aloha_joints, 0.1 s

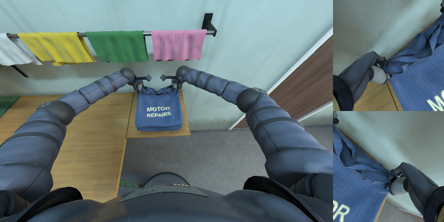R joints 70 21 -82 68 49 -61 48, 679 -88 910, -8 -1 -100, 99 10 -8, 3, tips 17 39 124, 21 57 126, 4 57 125, -12 51 122, -28 52 109. L joints 67 28 -76 71 49 -61 43, 678 143 909, -8 1 -100, -99 10 8, 3, tips 16 -44 121, 21 -61 124, 4 -61 124, -12 -58 121, -27 -60 109. Torso joints 753. Base. Head -3 54. Camera 123 -3 1454, 58 -3 -81, -5 -100 0
[1.173, 0.480, -1.334, 1.247, 0.851, -1.061, 0.749, 0.03, 0.016, -0.044, 0.121, 0.021, -0.061, 0.124, 0.004, -0.061, 0.124, -0.012, -0.058, 0.121, -0.027, -0.060, 0.109, 1.228, 0.361, -1.427, 1.188, 0.851, -1.062, 0.845, 0.03, 0.017, 0.039, 0.124, 0.021, 0.057, 0.126, 0.004, 0.057, 0.125, -0.012, 0.051, 0.122, -0.028, 0.052, 0.109, 0.753, 0.000, 0.000, 0.000, -0.049, 0.951]

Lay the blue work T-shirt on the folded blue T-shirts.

[1.178, 0.439, -1.332, 1.153, 0.898, -1.063, 0.686, 0.00, 0.018, -0.054, 0.117, 0.020, -0.052, 0.121, 0.004, -0.059, 0.123, -0.012, -0.058, 0.121, -0.027, -0.060, 0.109, 1.229, 0.320, -1.420, 1.092, 0.905, -1.061, 0.774, 0.00, 0.018, 0.059, 0.116, 0.020, 0.044, 0.121, 0.004, 0.052, 0.123, -0.012, 0.051, 0.121, -0.028, 0.053, 0.109, 0.753, 0.000, 0.000, 0.001, -0.048, 0.951]
